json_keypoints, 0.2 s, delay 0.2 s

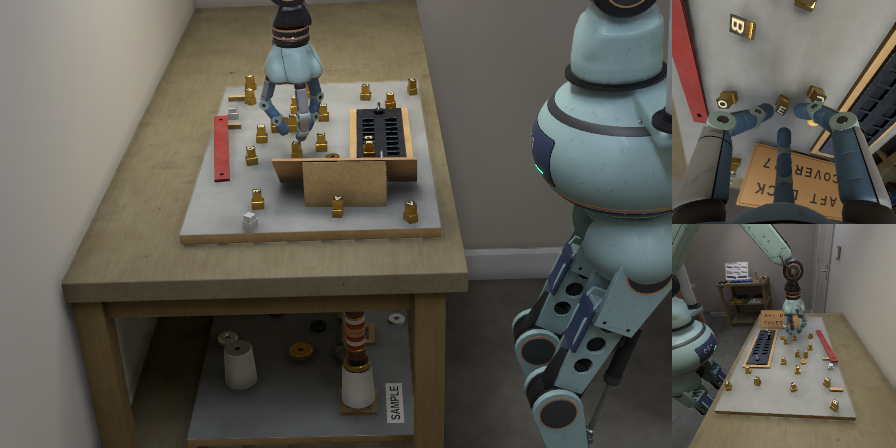R 513 43 74, 0 0 -100, -98 20 0, 28, tips 0 -22 147, 19 11 147, -19 11 147. Base. Camera 390 1538 722, 4 -87 -49, -100 -2 -4
{"arm": {"points": [512.3, 42.5, 194.2, 536.1, 37.8, 74.2, 489.1, 47.3, 74.1], "thumb": [0.0, -22.1, 146.8], "index": [19.3, 10.8, 146.8], "middle": [-18.8, 11.1, 146.9]}, "base": [0.0, 0.0, 0.000]}

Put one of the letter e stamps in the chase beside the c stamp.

{"arm": {"points": [513.0, 42.6, 193.2, 537.8, 38.4, 73.4, 490.6, 47.1, 72.9], "thumb": [0.0, -21.7, 146.7], "index": [19.3, 11.0, 146.8], "middle": [-19.5, 11.0, 146.9]}, "base": [-0.3, 0.2, 0.000]}
